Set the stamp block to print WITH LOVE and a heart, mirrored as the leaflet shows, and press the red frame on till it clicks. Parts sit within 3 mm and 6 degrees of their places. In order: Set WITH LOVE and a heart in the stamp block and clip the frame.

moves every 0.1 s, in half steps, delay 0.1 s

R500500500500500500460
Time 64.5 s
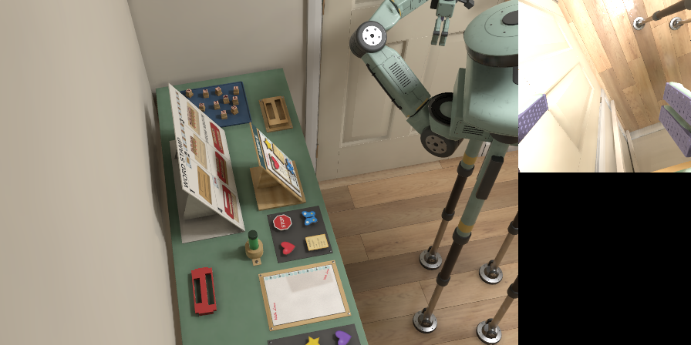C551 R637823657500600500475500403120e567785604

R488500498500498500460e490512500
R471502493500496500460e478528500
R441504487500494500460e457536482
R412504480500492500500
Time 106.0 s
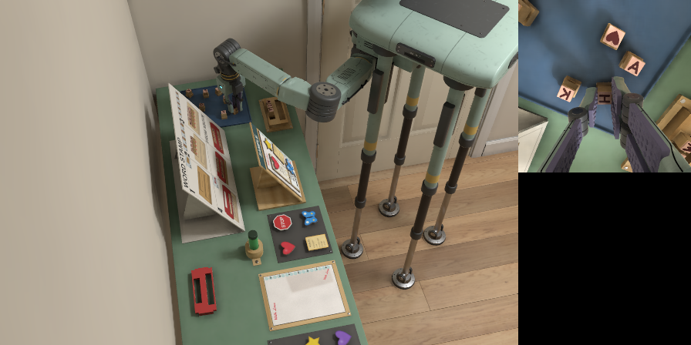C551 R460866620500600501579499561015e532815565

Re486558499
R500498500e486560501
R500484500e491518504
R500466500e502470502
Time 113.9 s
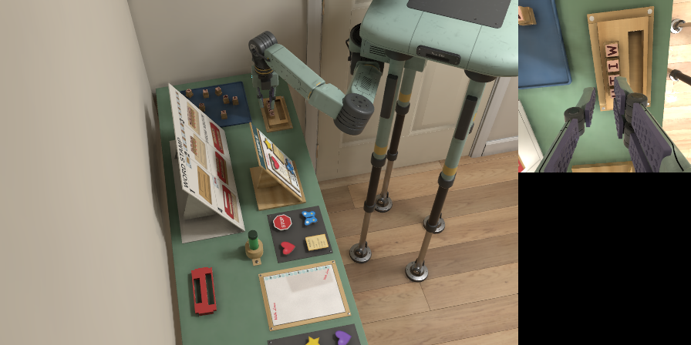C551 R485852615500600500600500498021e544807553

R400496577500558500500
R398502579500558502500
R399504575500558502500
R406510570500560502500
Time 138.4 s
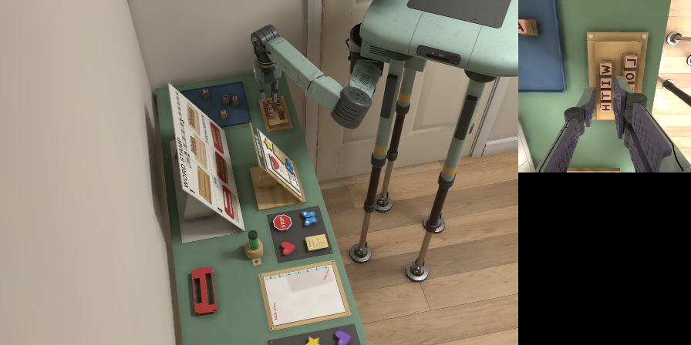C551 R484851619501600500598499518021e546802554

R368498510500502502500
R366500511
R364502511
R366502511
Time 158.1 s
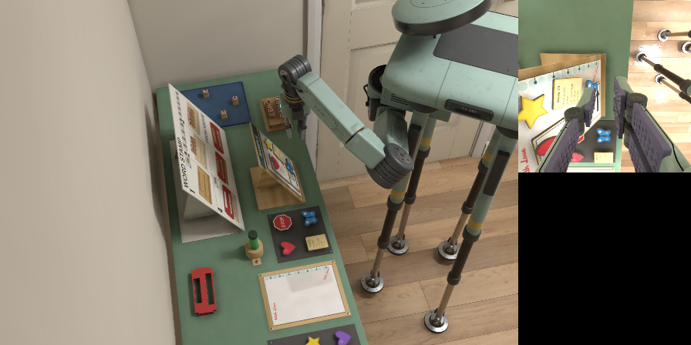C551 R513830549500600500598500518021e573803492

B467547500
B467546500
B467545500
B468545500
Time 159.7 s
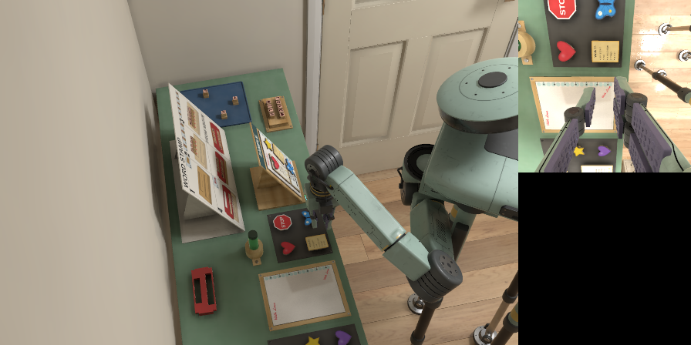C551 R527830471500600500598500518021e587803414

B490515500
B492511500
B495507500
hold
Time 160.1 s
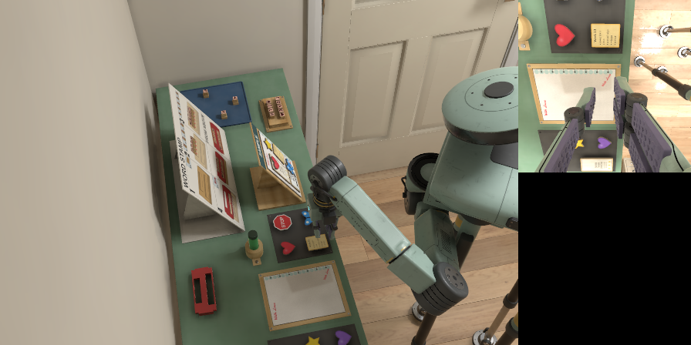C551 R528830465500600500598500518021e588803408

hold
hold
R500500500
hold
hold
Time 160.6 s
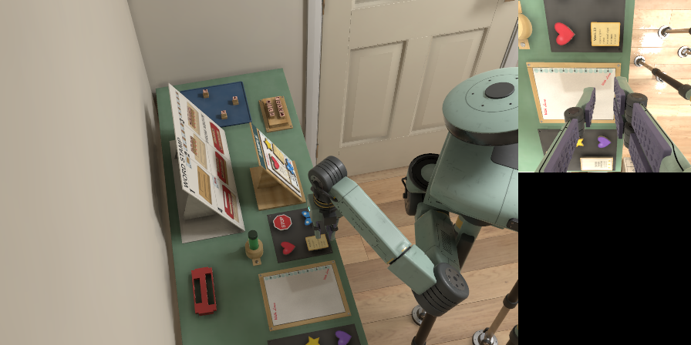C551 R527830465500600500598500518021e588803408

hold
R482504497500500500540e501486504
R461510491500500500540e498472510
R430518483500500500540e473478513
R406524478500502500540
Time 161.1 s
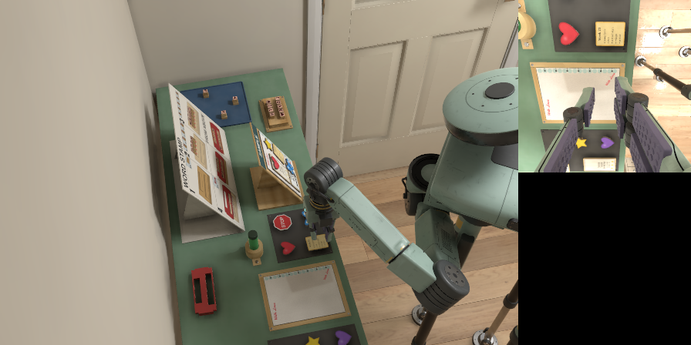C551 R522831464501600500598499518029e586799409

R387528475500502502540
R377530473500502502532
R371532472
R373532472
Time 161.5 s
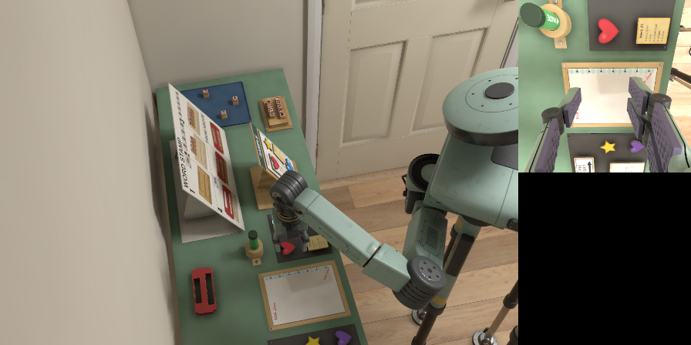C551 R498837458502600501599498517064e569802413

R373532470
R373532470499502504500
R373534472
R375536473
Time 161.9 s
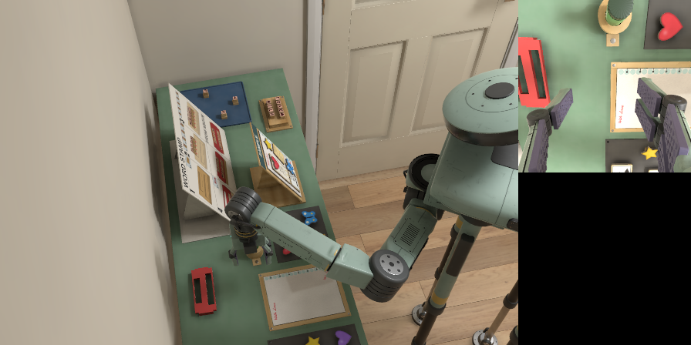C551 R472844452502600501599498516073e550806421

R383538474497502504500
R399542477
R422546483
R443548487
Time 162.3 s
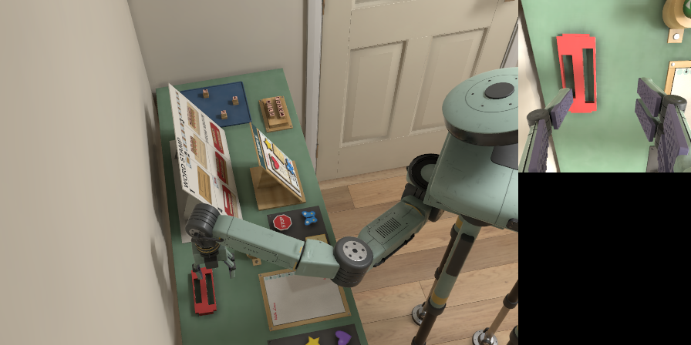C551 R449852447501600501599499515073e535810434

R467542492
R485532495
R494516499
hold
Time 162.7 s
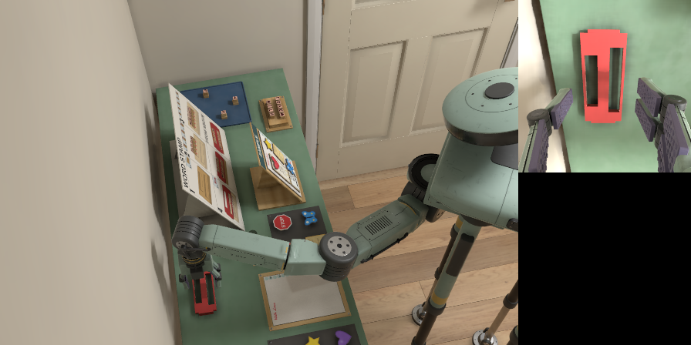C551 R443859445501600500599499515073e532814436

hold
hold
R500512502
R500524502
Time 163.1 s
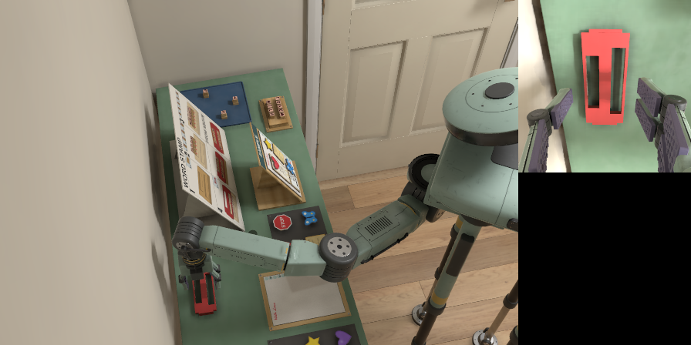C551 R443860445500600500599500515073e532814436

R502534502
R502536500500502500500
R500530500
R500522500
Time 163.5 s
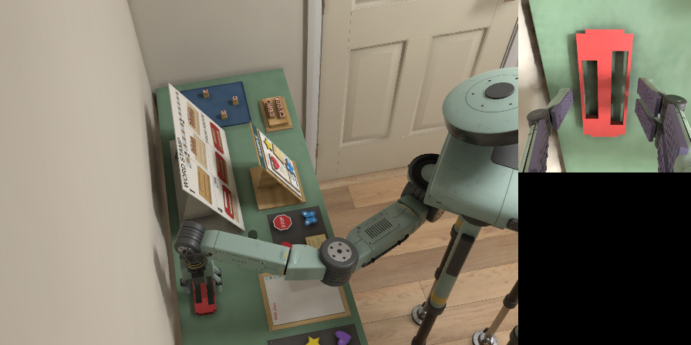C551 R443867446500600500599500514073e532817434

R500510500
hold
hold
R500500500500500500460
R500500500500500500460
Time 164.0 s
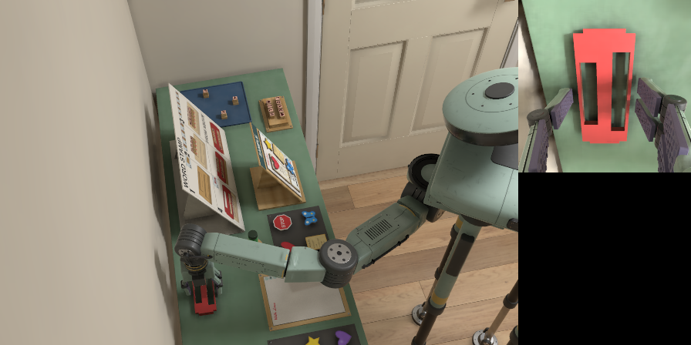C551 R443869446500600500599500514073e532818434

R500500500500500500460
R500500500500500500460
R500500500500500500460
R500500500500500500490
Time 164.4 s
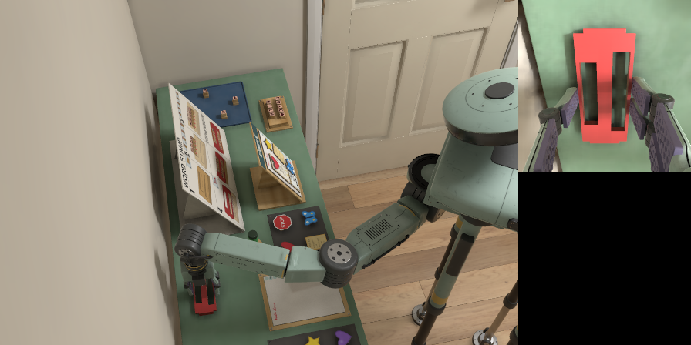C551 R443869446500600500599500514058e532818434

R500500500500500500490
R500500500500500500490
R500496500
R500482500
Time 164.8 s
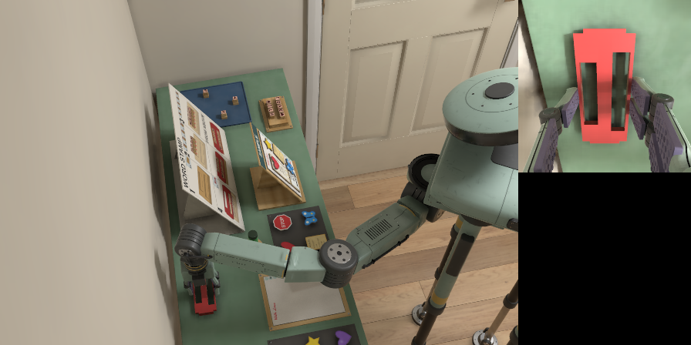C551 R443869446500600500599500514058e532818434

R500458500
R504426501
R511396504
R531382510
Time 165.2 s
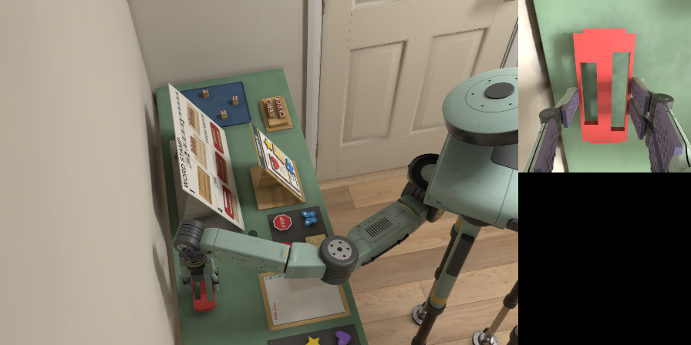C551 R444857446500600500599500515058e532811436

R552382516500500498500
R579402521
R600420529
R618448532
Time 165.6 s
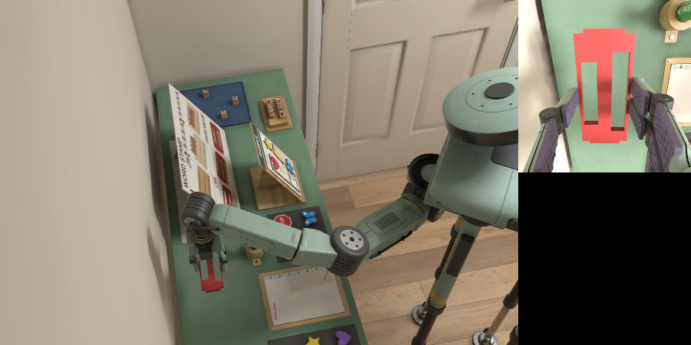C551 R456835450500600500599501515058e543800430

R626468536
R631486537
R633496539503498496500
R632502547
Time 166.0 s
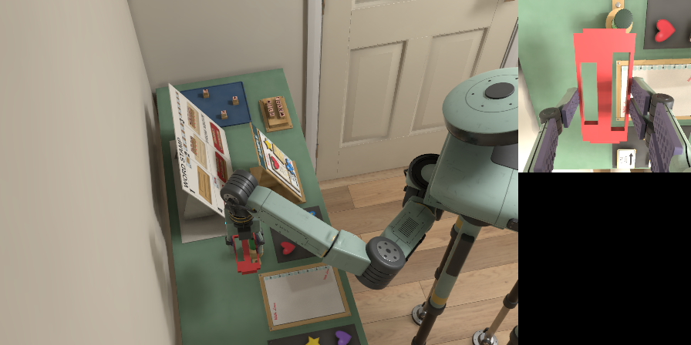C551 R482828457499600499599501515058e562797418

R626502554
R620500567
R609500579
R594502595e507486503
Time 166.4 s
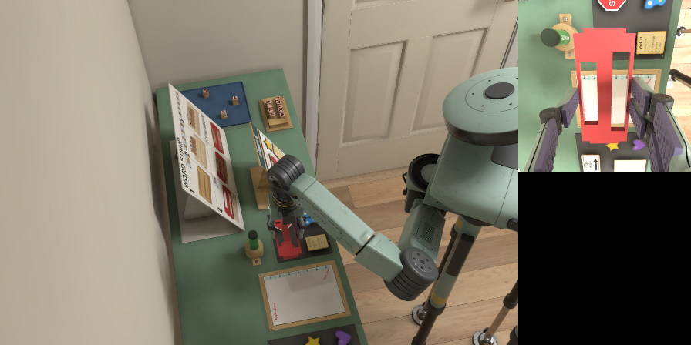C551 R508828470499600500599501515058e574795414

R577502608e471492515
R556502622e431496530
R537502631502498498500e402500547
R515502637e384496568
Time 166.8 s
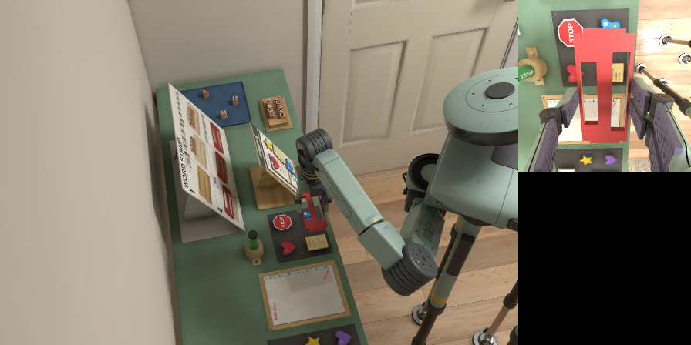C551 R522829493500600499599500516058e562793420

R499500636e390484585
R486500640e402468600
R477500636e401486608
R470500637e405496616
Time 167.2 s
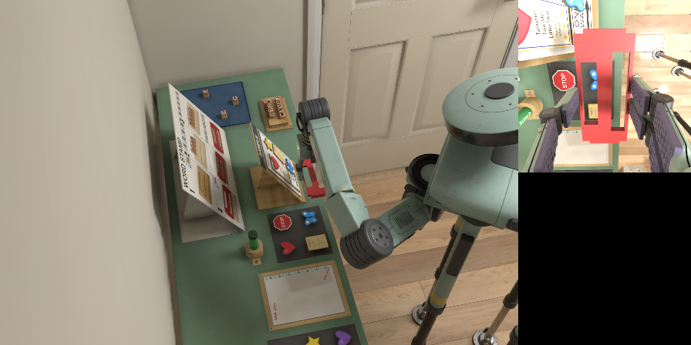C551 R521828521501600499599499516058e540788440

R468502637e408514623
R469502635e426510624
R469502635e446500626
R467502632502498502500
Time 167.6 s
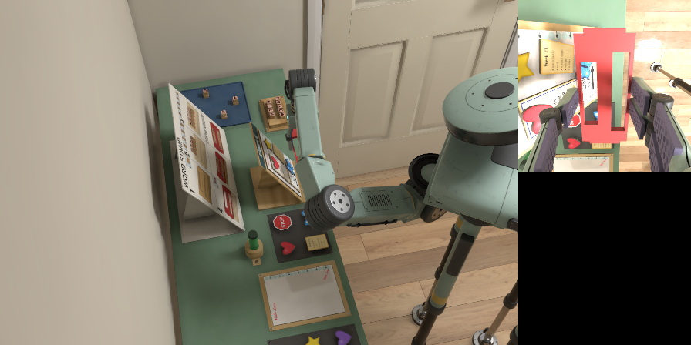C551 R515828549501600499599499516058e524789466

R469500633
R468502637
R466504636
R467510634
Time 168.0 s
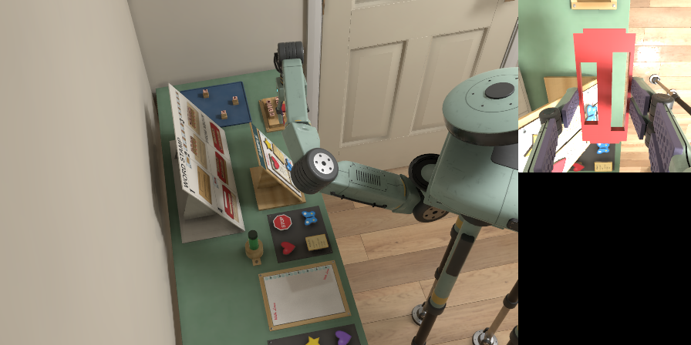C551 R508829577501600499599499517058e520789494

R467518632
R466534626
R465552620
R470572596
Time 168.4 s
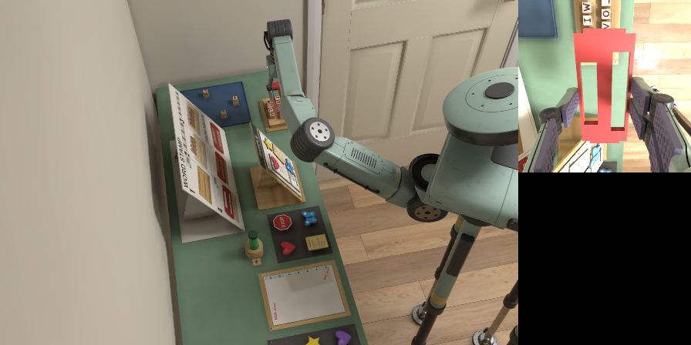C551 R501833604502600499598499517058e523795523

R477586571
R482586539
R488578518
R493558505502498500500
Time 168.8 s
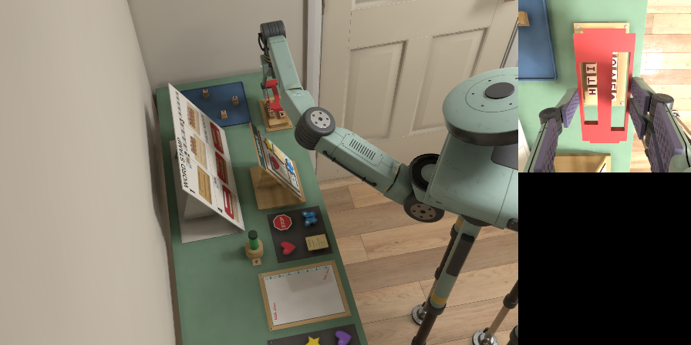C551 R497850617501600500599500517058e523804532

R498540502
R500520500
hold
hold
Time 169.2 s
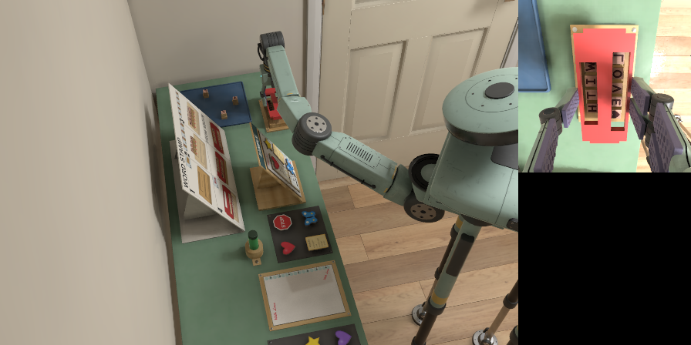C551 R496857617501600500598499518058e522806531

hold
R500502500
R498508500
R498512500
R498512500
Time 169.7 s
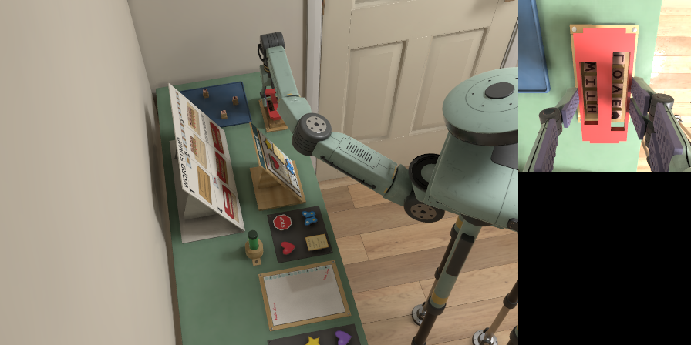C551 R496858617501600500598499518058e522807531

R500510500
R500510498
R500512500
R500512500
